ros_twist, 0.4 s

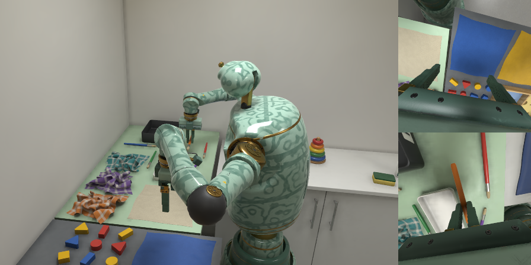R 383 -385 87, 0 0 -100, -100 -5 0, 12. L 329 296 203, 0 0 -100, -1 100 0, 110. Base. Camera 110 1235 857, 13 -91 -40, -99 -15 3

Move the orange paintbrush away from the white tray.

right_twist: {linear: {x: -0.008, y: 0.201, z: 0.001}, angular: {x: -0.02, y: -0.01, z: -0.03}}
right_gripper: {position: 0.009}
left_twist: {linear: {x: 0.000, y: 0.000, z: 0.000}, angular: {x: 0.00, y: 0.00, z: 0.00}}
left_gripper: {position: 0.110}
cmd_vel: {linear: {x: 0.000, y: 0.000}, angular: {z: 0.000}}
